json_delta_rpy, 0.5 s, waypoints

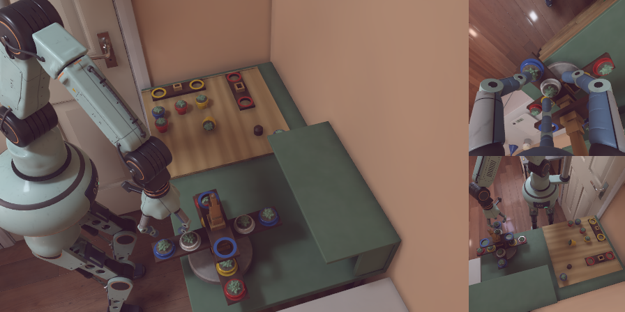R 334 -298 190, 0 -1 -100, 86 51 0, 56, tips 0 -35 146, 31 18 146, -32 18 146. Base. Camera 473 -900 1130, 4 65 -76, 99 -11 -4

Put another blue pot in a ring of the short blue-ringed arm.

{"arm": {"position": {"x": 110.6, "y": 165.1, "z": 12.7}, "rotation": {"roll": 0.8, "pitch": -0.1, "yaw": -0.5}, "grip": 0.40, "thumb": {"thumb_x": 0.0, "thumb_y": -0.9, "thumb_z": 0.0}, "index": {"index_x": 0.5, "index_y": 0.6, "index_z": 0.0}, "middle": {"middle_x": 0.2, "middle_y": -0.2, "middle_z": 0.0}}}
